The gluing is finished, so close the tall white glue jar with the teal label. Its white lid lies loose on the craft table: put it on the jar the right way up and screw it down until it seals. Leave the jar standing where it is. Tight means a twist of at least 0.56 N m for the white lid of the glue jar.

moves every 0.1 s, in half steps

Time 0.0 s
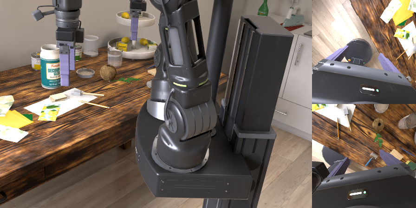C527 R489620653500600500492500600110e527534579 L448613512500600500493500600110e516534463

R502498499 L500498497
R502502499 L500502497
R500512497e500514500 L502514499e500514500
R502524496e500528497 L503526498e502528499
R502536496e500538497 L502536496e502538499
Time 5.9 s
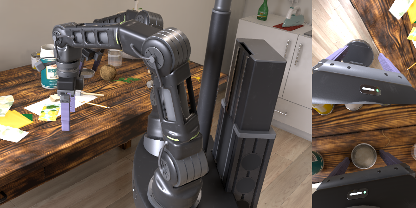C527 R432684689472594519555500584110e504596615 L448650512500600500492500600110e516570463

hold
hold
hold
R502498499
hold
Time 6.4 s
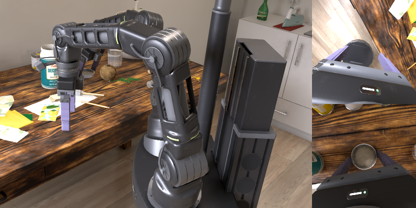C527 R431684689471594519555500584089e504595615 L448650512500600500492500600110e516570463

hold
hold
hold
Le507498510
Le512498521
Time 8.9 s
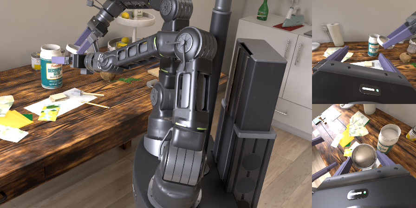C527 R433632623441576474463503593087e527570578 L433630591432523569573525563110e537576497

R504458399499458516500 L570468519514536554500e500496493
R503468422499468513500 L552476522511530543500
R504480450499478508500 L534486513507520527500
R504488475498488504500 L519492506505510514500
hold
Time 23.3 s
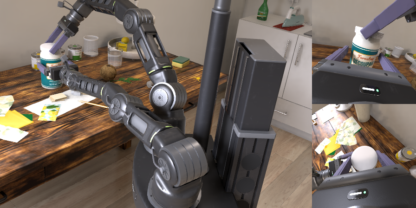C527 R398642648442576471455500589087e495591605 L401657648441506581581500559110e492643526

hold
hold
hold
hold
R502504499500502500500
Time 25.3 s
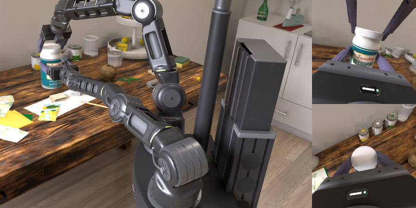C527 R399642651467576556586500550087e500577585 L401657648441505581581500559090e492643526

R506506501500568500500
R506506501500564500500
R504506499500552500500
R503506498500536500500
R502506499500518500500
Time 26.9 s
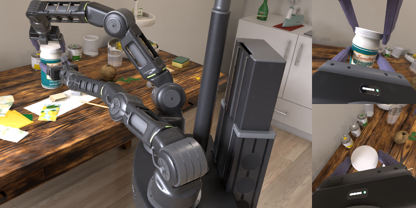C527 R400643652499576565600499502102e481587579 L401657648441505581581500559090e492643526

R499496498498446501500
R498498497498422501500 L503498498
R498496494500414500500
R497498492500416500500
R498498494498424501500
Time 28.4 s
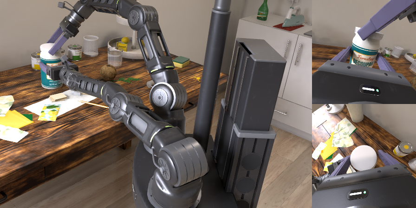C527 R399643649441577476462500593102e498589604 L401657648441505581581500559090e492642526

R504498495500482503500
hold
R502498499500500500500
L503498498
hold
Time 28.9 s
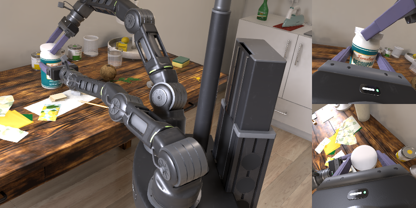C527 R399643649442576471455500589088e496591606 L401657648441505581581500559090e492643526

hold
hold
hold
R503502500500508500500
R503504500500518500500
R501506502500536500500
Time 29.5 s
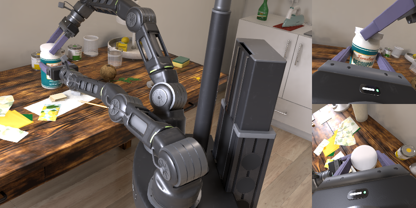C527 R399643649440576474461500592087e498589604 L401657648441505581581500559090e492644526

R501506502500554500500
R502506503500562497500
R503508505500566497500
R503508505500564497500
R503508505499560498500
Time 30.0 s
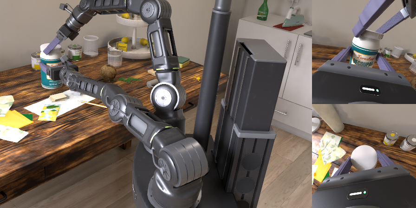C527 R399643650436576511517500599087e510577594 L401657648441505581581500559090e492644526

R503508505499560498500
R505508504499560498500
R505508504499560498500
R505508504499562498500
R505508504499566498500
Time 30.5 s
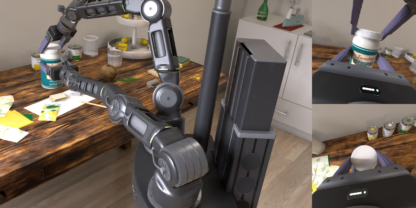C527 R399643650453576544568500573087e509576590 L401657648441505581581500559090e492644526

R505508504499568498500
R507508503499570498500
R508508504499570498500
R507508503499564498500
R507508503500554500500
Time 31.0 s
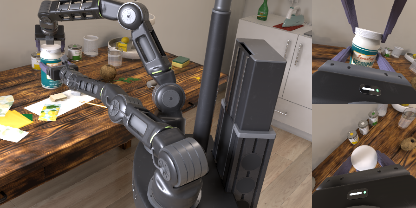C527 R400643651489576564598500517087e489582583 L401657648441505581581500559090e492644526

R506508501500540500500
R506508501500522500500
R504508502500508500500
hold
hold
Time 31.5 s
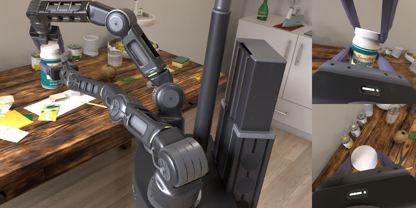C527 R400643651501576565600500499087e481587582 L401657648441505581581500559090e492644526

R504508502499502498514
hold
hold
R503506500
hold
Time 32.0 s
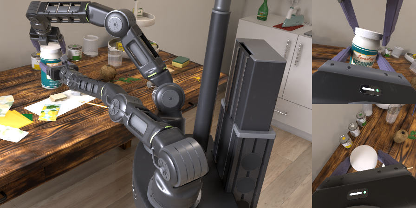C527 R401644652502576565600500498101e480588582 L401657648441505581581500559090e492643526

R502496496
R502496499501496502500
R502496499501482502500
R499496498498464501500
R498496497498438501500
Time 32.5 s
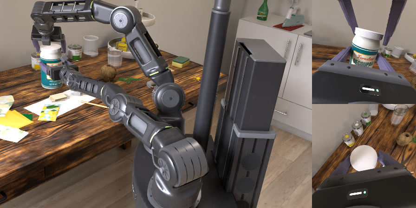C527 R400644652492576564599500512101e486584583 L401657648441505581581500559090e492643526

R497496495500420500500
R497496495500416500500
R498498494498418501500
R498496494498424501500
R498494494500436500500
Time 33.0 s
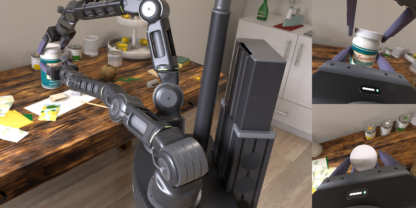C527 R399644651451577541564500577101e510576590 L401657648441505581581500559090e492643526

R498494494500440500500 L502498496
R500494497498440501500
R502494496498440501500
R500496493498438501500
R499494491498434501500e467530536
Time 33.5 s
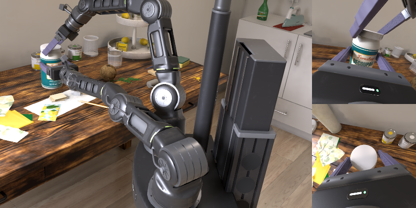C527 R399643650437577507511500599101e509578594 L401657648441505581581500559090e492643526

R500496493498426501500
R504496495500424503500
R503498493500442503500
R504498495500466500469
R504498495500484500500
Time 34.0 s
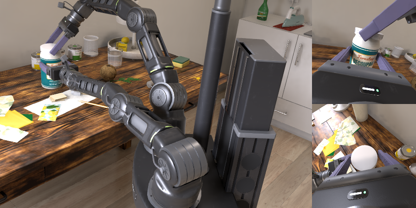C527 R399643648442577472456500590101e497591606 L401657648441505581581500559090e492643526

hold
hold
hold
hold
R502500496500502500500
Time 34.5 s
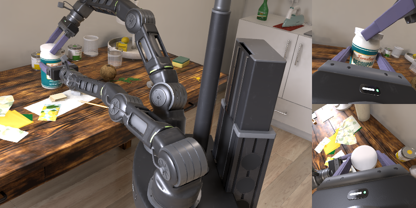C527 R399643649442576471455500589087e496592607 L401657648441505581581500559090e492643526

R502502496500512500500
R503506498500524500500
R502506499500540500500
R501506502499556498500
R501508502499564498500
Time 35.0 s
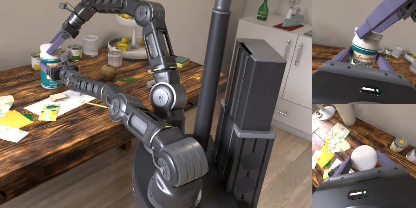C527 R398643649436576493490500599087e505582600 L401657648441505581581500559090e492643526

R504508502499566498500
R504508502499564498500
R504508502499560498500
R504508502499558498500
R504508502499560498500
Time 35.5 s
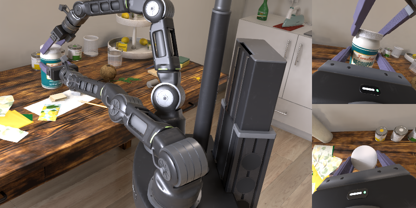C527 R399643650443576531547500588087e512576592 L401657648441505581581500559090e492644526

R506508501499562498500
R506508501499564498500
R506508501499566498500
R506508501497568500500
R506508501498564501500
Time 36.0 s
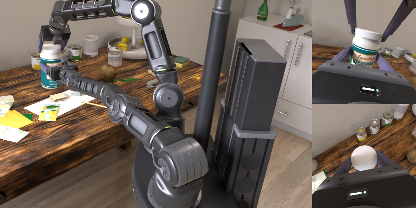C527 R399643651471576558590500544087e501578588 L401657648441505581581500559090e492644526

R507508500500558500500
R507508500500550500500
R506506501498544501500
R504506499498536501500
R506506498500530500500
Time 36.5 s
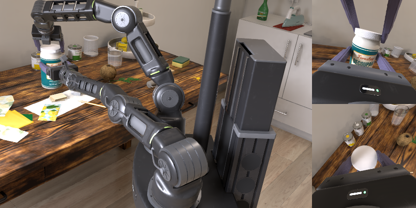C527 R400643651496576565600500507087e485585584 L401657648442505581581500558090e491644526

R505506497500524500500
R503506498
hold
R503506498498508501500
hold
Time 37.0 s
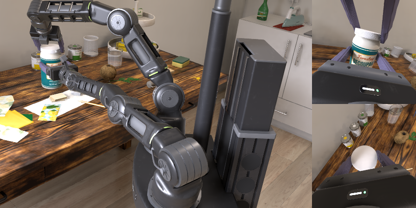C527 R400643651500576565600500501087e482587583 L401657648442505582582500558090e491644525

hold
R503506498500506500523 L502498496500496500520
hold
hold
hold
hold
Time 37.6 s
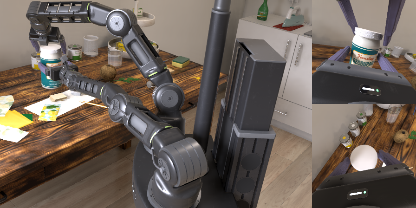C527 R400644651501576565600500498110e481588583 L401658648441505581581500559105e492643526

hold
L502496496500500500500
hold
R501490492 L503496490
R502476482 L515494480
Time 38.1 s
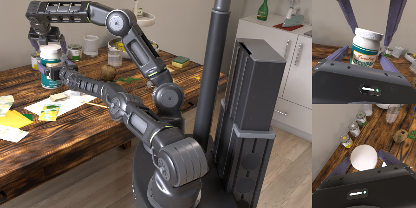C527 R400643651501576565600500498110e481588583 L401658647441505581581500559110e493641526

R503466473 L527490469
R510468469 L537488452e551404506
R516472467e516482484 L545488439
R527474459e525474477 L550484432
R543470440e546464472 L552486431
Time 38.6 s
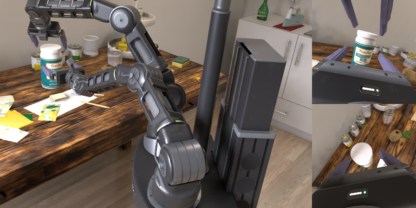C527 R403636642501576565600500498110e485583579 L411655634441505581581499559110e507614526

R555470429e558460471 L544488441
R557472432e555466478 L524492468
R552474438e548472471 L507496490
R547476442e543476457 L502500496
R547476439e540478447 L502498496
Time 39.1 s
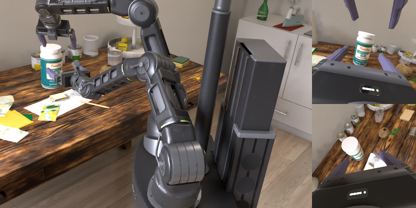C527 R417629624500576565600501499110e501573571 L417653626441505581581500559110e512605524

R540478449e532484452
R523484471e518492470
R512492489e504498485
Re500500493
R503498498
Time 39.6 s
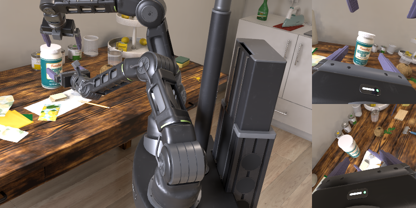C527 R423626617501576565600500498110e506571564 L417653626441505581581500559110e512605524

hold
hold
hold
hold
hold
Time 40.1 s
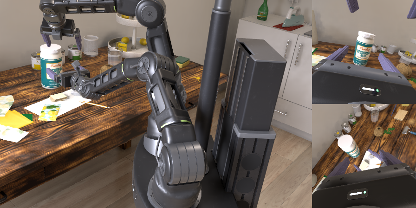C527 R423626617501576565600500498110e506571564 L417653625441505581581500559110e512605524

hold
hold
hold
hold
hold
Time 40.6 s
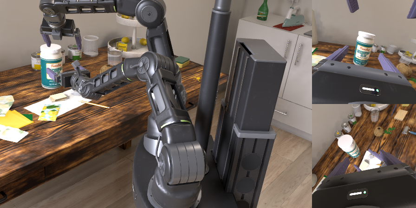C527 R423626617501576565600500498110e506571564 L417653625441505581581500559110e512605524

done
